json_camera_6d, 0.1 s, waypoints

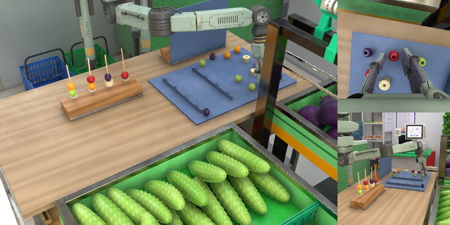R 384 -140 1632, 20 89 41, -75 41 -52, 42. Base. Camera 934, -1 -79 -61
{"arm": {"position": [0.384, -0.140, 1.632], "rotation": [0.634, 0.197, -0.748, -0.746, 0.410, -0.525], "gripper": 0.042}, "base": [0.000, 0.000, 0.000]}

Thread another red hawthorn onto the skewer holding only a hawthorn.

{"arm": {"position": [0.385, -0.135, 1.635], "rotation": [0.634, 0.197, -0.748, -0.746, 0.411, -0.524], "gripper": 0.024}, "base": [0.000, 0.000, 0.000]}
